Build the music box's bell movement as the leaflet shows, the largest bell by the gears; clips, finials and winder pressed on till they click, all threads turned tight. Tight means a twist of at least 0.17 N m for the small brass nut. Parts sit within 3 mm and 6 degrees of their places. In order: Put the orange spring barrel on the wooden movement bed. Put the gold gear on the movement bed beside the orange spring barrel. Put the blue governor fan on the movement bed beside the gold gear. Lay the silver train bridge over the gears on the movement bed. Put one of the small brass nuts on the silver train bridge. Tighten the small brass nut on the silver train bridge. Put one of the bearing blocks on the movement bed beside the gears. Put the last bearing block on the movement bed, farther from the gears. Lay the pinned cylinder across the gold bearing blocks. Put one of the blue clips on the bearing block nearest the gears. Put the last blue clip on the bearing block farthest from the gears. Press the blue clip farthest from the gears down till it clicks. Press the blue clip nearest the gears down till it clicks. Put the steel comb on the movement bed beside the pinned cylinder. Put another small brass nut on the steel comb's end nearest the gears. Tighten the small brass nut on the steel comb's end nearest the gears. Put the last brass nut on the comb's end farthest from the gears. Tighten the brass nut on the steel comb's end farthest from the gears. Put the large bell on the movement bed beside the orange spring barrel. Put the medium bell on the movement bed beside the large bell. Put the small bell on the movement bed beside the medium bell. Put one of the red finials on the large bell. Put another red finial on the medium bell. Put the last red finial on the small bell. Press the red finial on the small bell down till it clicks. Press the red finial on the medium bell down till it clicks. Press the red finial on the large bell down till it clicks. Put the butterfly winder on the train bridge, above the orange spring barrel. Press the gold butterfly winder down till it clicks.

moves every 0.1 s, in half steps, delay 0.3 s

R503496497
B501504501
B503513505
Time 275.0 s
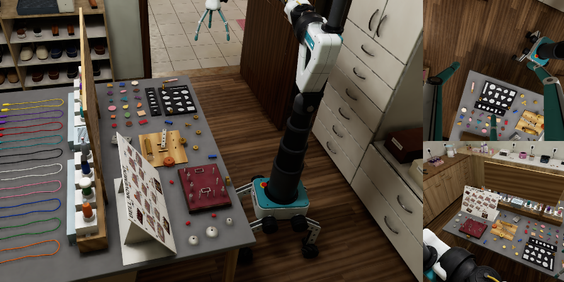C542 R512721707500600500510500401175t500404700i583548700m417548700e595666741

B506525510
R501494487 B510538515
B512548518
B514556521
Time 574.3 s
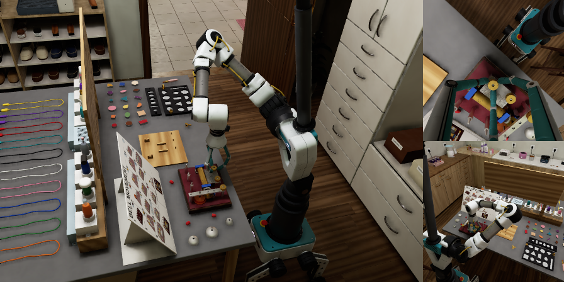C542 R519786526500600500549500413025t500481699i516510699m483510700e510684609

R502498499498366501500i501500500m500501500e481544512
R501498497498366501500
R502498499498366501500
R502498499498364501500e483542512
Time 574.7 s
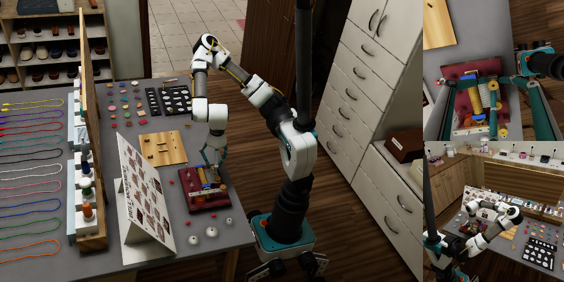C542 R519786526500600499595499468030t500478699i518511700m481510699e507690611

R501498497500364500500
R501498497500366500500
R503498497498366501500e485538506
R503498497498366501500
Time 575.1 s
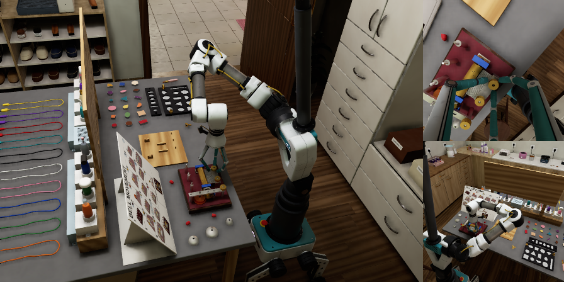C542 R519786526501600499589499547030t500478700i519511700m482511699e503697612

R504498498498366501500e491534504
R502498499498366501500
R502498499500366500500e490528502
R504498498500364500500
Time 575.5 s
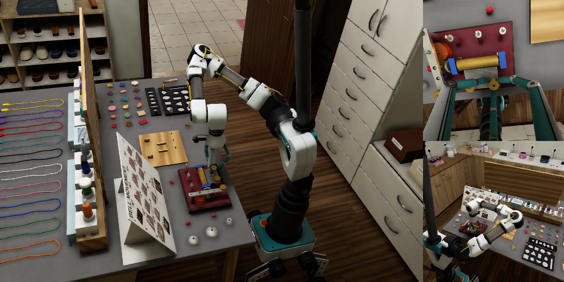C542 R519786525502600499537500593030t500478700i519511700m482511699e500703612

R503498497500364500500
R503498497498364501500e489534500
R502498499497366499500
R504498498497366499500e494524502
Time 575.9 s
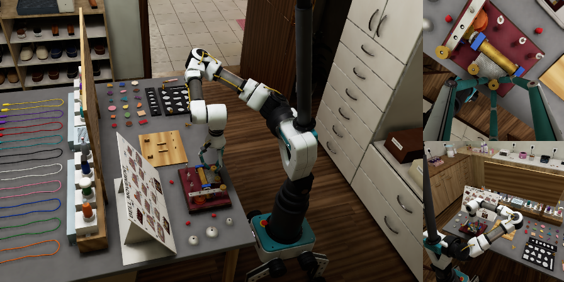C542 R519786525502600500450501586030t500478700i519511700m482511699e498708611

R504498498500366500500
R504498498498366501500
R504498498500366500500e492528501
R503498501500364500500
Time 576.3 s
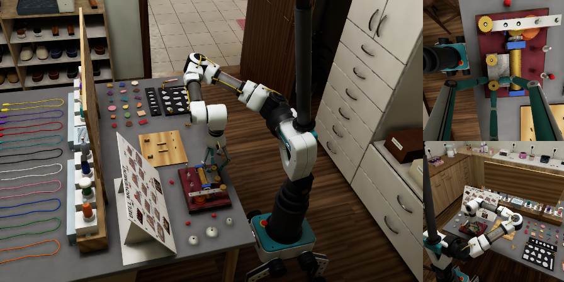C542 R519786525502600501403502523030t500478700i519511700m482511699e496713611

R504498498500364500500
R504498498498364501500e496526506
R504498498498366501500
R502498499498390501500
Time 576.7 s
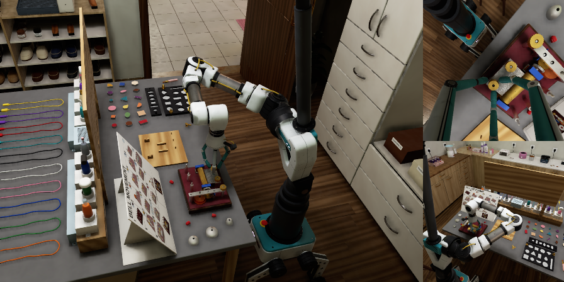C542 R519786526501600501416501446030t500478700i519511700m482511699e495717610

R504498498500432500500
hold
hold
R502498499
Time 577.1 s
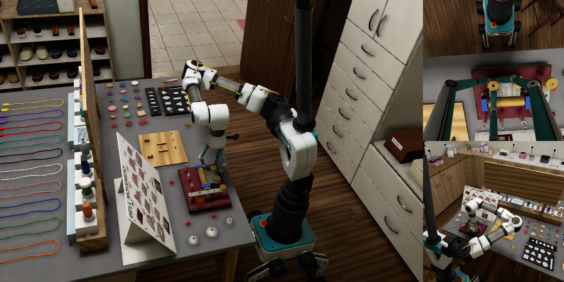C542 R519786526500600500474500403030t500478700i519511700m482511699e494721609

hold
Rt500503500i497499500m502498500
R504498498500502500500t500505500i495498500m504497500
R504498498500504500500t500505500
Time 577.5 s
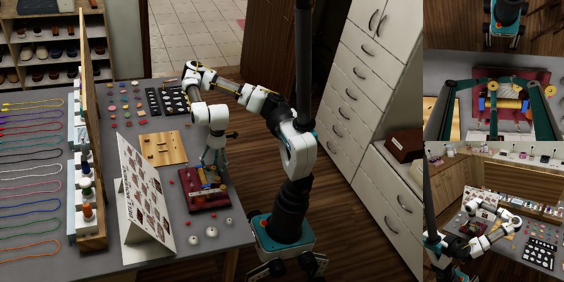C542 R519786525500600500481500402030t500478700i519511700m482511699e494722609

R504498498500506500500t500504500i497498500m504498500
R502498499500510500500t500505498i494496498m506496498
R502498499500514500500t500509497i489493496m512493496
R502498499501522502500t500510496i488493495m513492494
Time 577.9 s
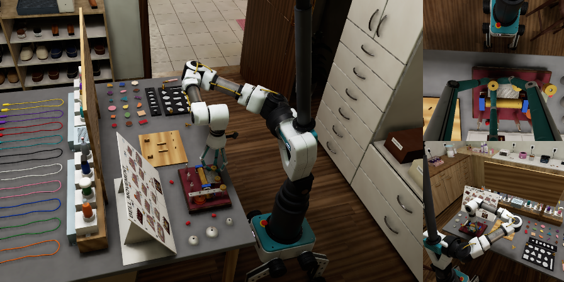C542 R519786526500600500479500402022t500482700i514509700m484509700e494722609

R503498497501556502500i488494495e505486507
R503498497501592502500m511491495
R503496497500620500500i487496496m511490496
R502496499500630500500e509480511
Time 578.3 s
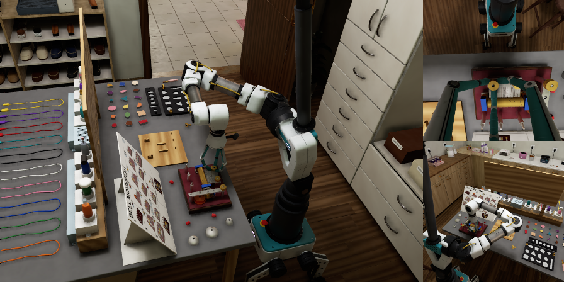C542 R519786526500600501469501405019t500484699i514507699m486510699e494722609

R502496499500632500500
R502496499501634502500e510474509
R502498499501634502500t500510497i486494495m514489494
R502498499500634500500t500511497i484493494m516487493e511478511
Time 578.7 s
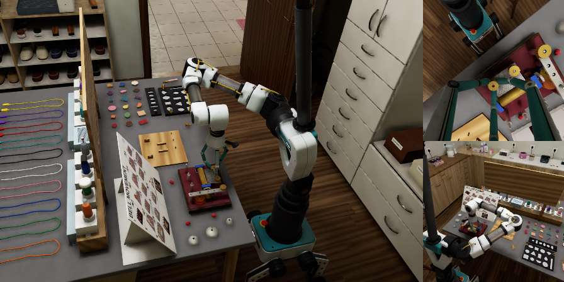C542 R519786525500600501416501446019t500484699i513508699m486509699e495718610

R502498499500632500500t500513496i482492493m517486492
R502496499500632500500t500508498i488495496m512489495e512476508
R504496498501634502500t500509497i486495495m513488494
R504496500501634502500t500511496i484494494m515487493
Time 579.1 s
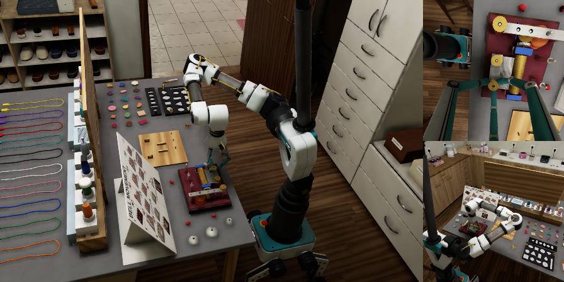C542 R519786525500600501401500513019t500485699i513508699m486509699e496714610

R504496498501634502500t500510497i485495495m513489494e511476511
R504498500500632500500t500511496i484493493m515488493
R504496498500632500500t500512496i482492493m517487493e513472510
R504496498501634502500i482491493
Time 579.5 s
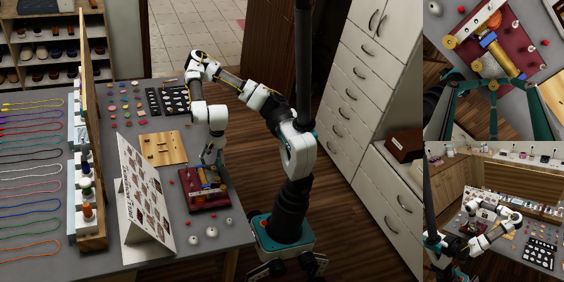C542 R519786525500600501449500586019t500485698i513508699m486509699e498709611

R504496498501634502500m518488492e514470507
R504496498501634502500i483490493m518489493
R504496498500632500500e518468506
R504496498500632500500
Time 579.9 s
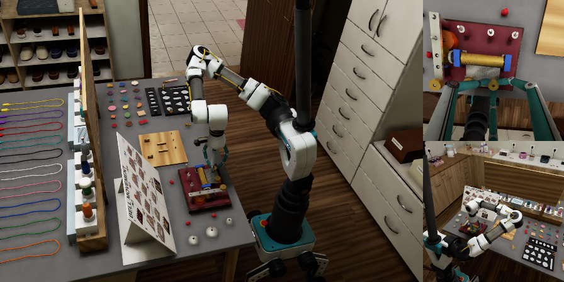C542 R519786526500600500525500597019t500485698i512509699m485508699e500704611

R504496498501634502500t500508498i488494496m512492495
R504496498501634502500
R504496498501634502500t500510497i486493495m514491495e518468501
R504496498500634500500t500512496i484492494m515490494
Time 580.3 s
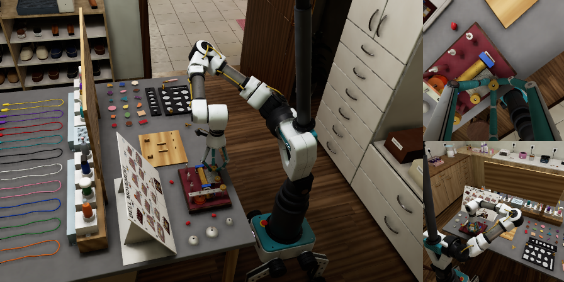C542 R519786526500600500587499550018t500484698i513508699m486508699e502698611

R504496498500634500500t500513496i482491493m517489493
R504496498500632500500e523464499
R503496497501632502500
R503496497501626502500m518490492
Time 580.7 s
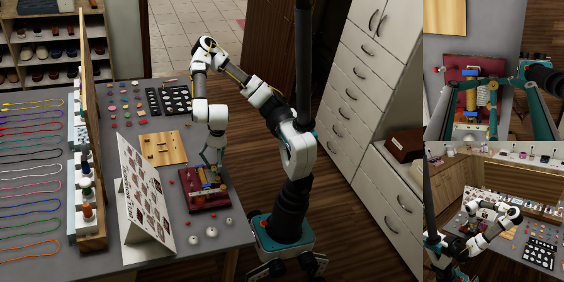C542 R519786526500600500596500472019t500484699i513508699m486508699e505692610

R503496497501590502500
Rt500511496i486493494m515492494
R502496499500516500500t500509498i489495496m512493496
hold
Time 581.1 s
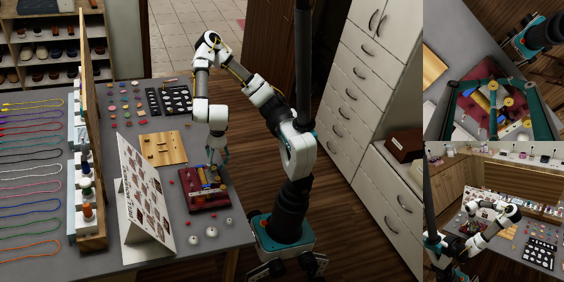C542 R519786526500600501557501418019t500484699i513508699m486508699e509685609

Rt500509497
Rm512492495
R503496497500498500500t500504499i494497498m506496498
Rt500500501i500499500m500499500
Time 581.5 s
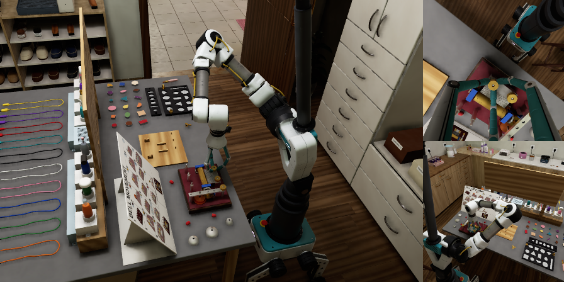C542 R519786526500600501538501408019t500484699i513508699m486508699e510684608

R504496498500494500500t500499500i501500500m499500500
R502498499500492500500t500499500i501501500m499501500
Rt500498500i502502500m498502500
R502500499498496501500t500498500i502502500m498502500
R502500499498474501500t500497500i503502500
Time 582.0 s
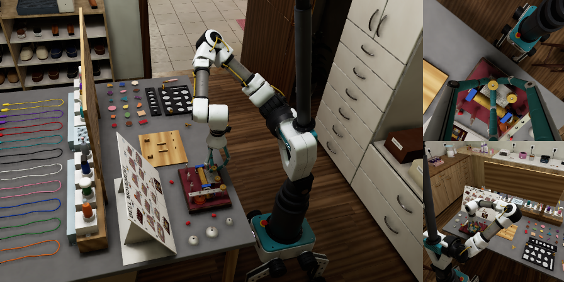C542 R519786526500600501539501408022t500482700i514508699m484508700e510684608

R502498499500432500500e488524512
R502498499500394500500i502501500m499500500
R502498499500374500500
R502498499500366500500e478544514
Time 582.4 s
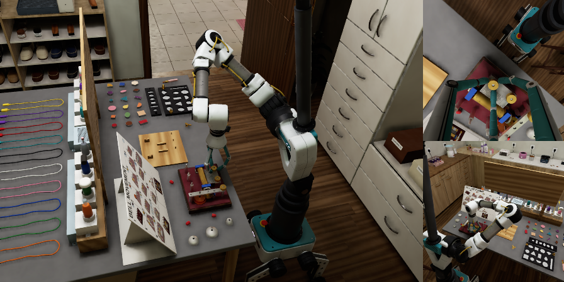C542 R519786526500600500545500411027t500480700i517510699m482510700e510685609

R502498499500366500500
R501498497502364499500
R501498497500366500500e482540508
R501498497500366500500
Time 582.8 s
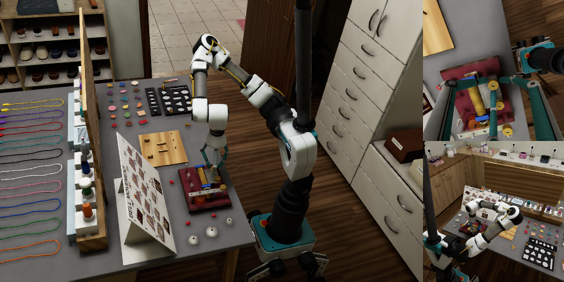C542 R519786526500600500591499459030t500478700i518511699m481511700e506691611

R501498497500366500500e485534506
R503498497500364500500
R501498497502364499500e484532504
R504498498500364500500
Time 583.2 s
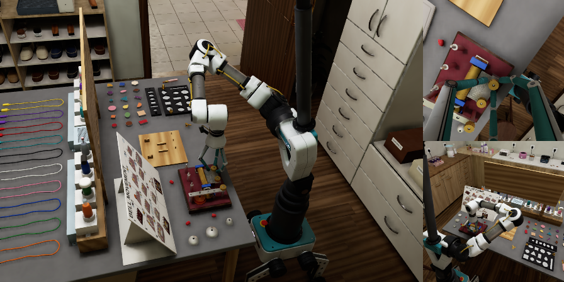C542 R519786526501600500593499538030t500478700i518511699m481510700e503697611

R504498498500366500500e488530503
R504498498500366500500
R504498498501366497500
R504498498499364498500e491532504
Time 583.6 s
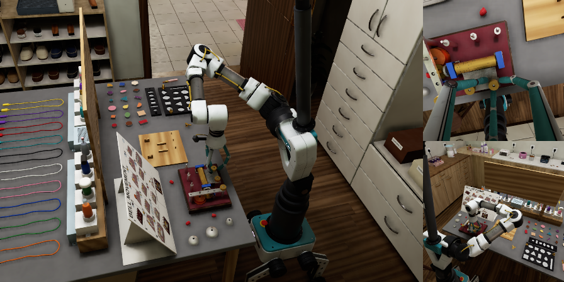C542 R519786525501600501536499593030t500478700i518511699m481510700e500703611

R503498497500364500500
R502498499500364500500
R504498498500366500500e493528503
R504498498499366498500
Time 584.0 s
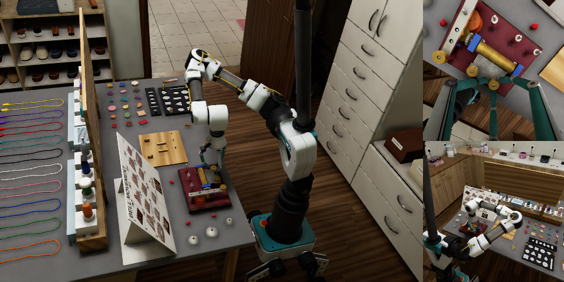C542 R519786525501600501458499591030t500478700i518511699m481510700e498708610

R504498498500366500500
R504498498500364500500e493532505
R502498499500364500500
R502498499502364499500e495524504
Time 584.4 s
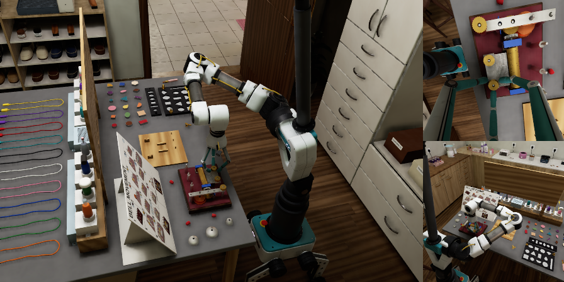C542 R519786525500600501405499532030t500478700i518511699m481510700e496712610

R502498499502366499500
R502498499500366500500e497526508
R504498498499366498500
R503498501500388500500
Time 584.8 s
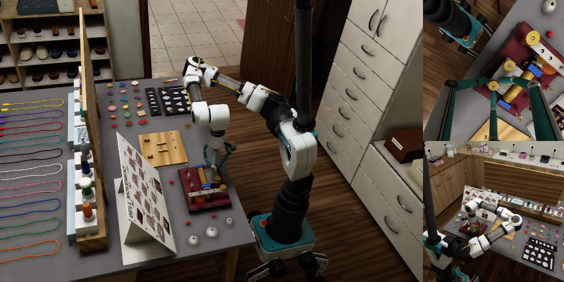C542 R519786525499600500412500453030t500478700i518511699m481510700e495717610

R502500499500432500500
hold
R504498498
hold
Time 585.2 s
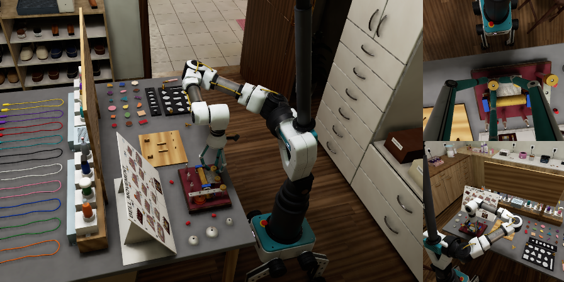C542 R519786526500600500470500405030t500478700i518511699m481510700e494722610

hold
Rt500505500i496497500m505498500
R502498499500502500500
R502498499500506500500t500505500m505497500e504498509
R502498499500510500500t500503499i497499499m503498499e505494507
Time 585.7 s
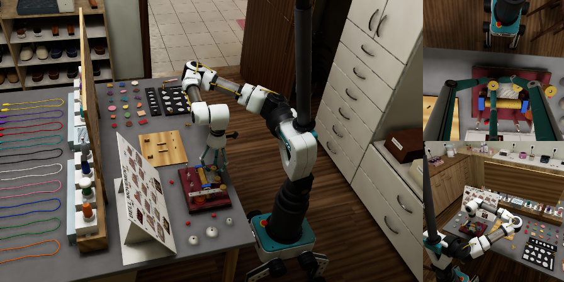C542 R519786525500600500482500402030t500478700i518511699m481510700e494722610

R504498498500514500500t500507497i492496497m509494496
R504498498500522500500t500510496i487493495m514491494
R503498497500556500500
R503496497500594500500i489494496m512491495
